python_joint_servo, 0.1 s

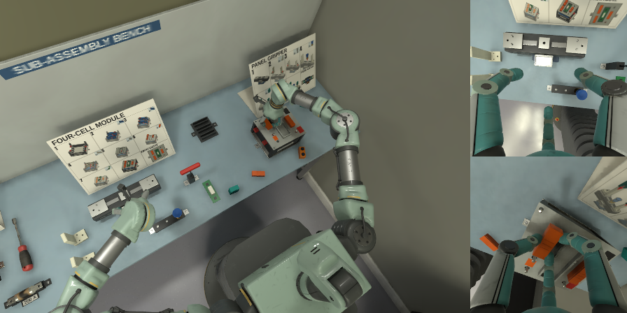R joints 97 39 -118 62 -97 84 -96, 607 -364 135, 0 2 -100, 1 -100 -2, 31, tips 0 -20 149, 21 14 148, -21 13 148. L joints 109 61 -109 124 -134 92 -18, 493 315 236, 39 9 -92, 54 -83 15, 92, tips 0 54 147, 46 -27 147, -46 -27 147. Torso joints 453. Base. Camera 180 207 1218, 29 -29 -91, -52 -85 10
right.servo_j([1.698, 0.686, -2.068, 1.088, -1.689, 1.471, -1.677])
right.gripper.move(0.031)
right.move_thumb(0.000, -0.020, 0.149)
right.move_index(0.021, 0.014, 0.148)
right.move_middle(-0.021, 0.013, 0.148)
left.servo_j([1.901, 1.060, -1.901, 2.158, -2.344, 1.604, -0.308])
left.gripper.move(0.092)
left.move_thumb(0.000, 0.054, 0.147)
left.move_index(0.046, -0.027, 0.147)
left.move_middle(-0.046, -0.027, 0.147)
torso.move(0.453)
base.move(0.000, 0.000, 0.000)

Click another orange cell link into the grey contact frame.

right.servo_j([1.676, 0.682, -2.063, 1.079, -1.689, 1.452, -1.671])
right.gripper.move(0.016)
right.move_thumb(0.000, 0.006, 0.135)
right.move_index(0.011, -0.006, 0.140)
right.move_middle(-0.012, -0.006, 0.140)
left.gripper.move(0.093)
left.move_thumb(0.000, 0.055, 0.147)
left.move_index(0.047, -0.028, 0.147)
left.move_middle(-0.047, -0.028, 0.147)
base.move(0.000, 0.000, -0.001)
